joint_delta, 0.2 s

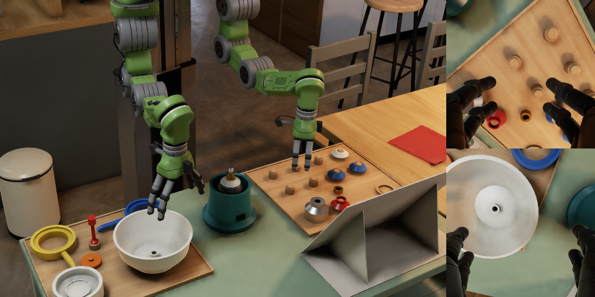R joints 23 -5 90 33 111 159 -10, 493 -368 184, 0 0 -100, -14 99 0, 126, tips 18 -74 147, 18 74 147, -18 74 147, -18 -74 147. L joints -14 -10 81 43 119 149 82, 505 93 127, 0 -1 -100, -64 77 0, 63, tips 19 39 146, 18 -39 146, -18 -39 146, -18 39 146. Torso joints 653. Base. Camera 1540 -1131 1144, -64 56 -53, 65 76 2

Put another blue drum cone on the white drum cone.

R500500500500500500500500r500500500 L565494464523529459466501t500500500i500500500m500500500r500500500 B500500500
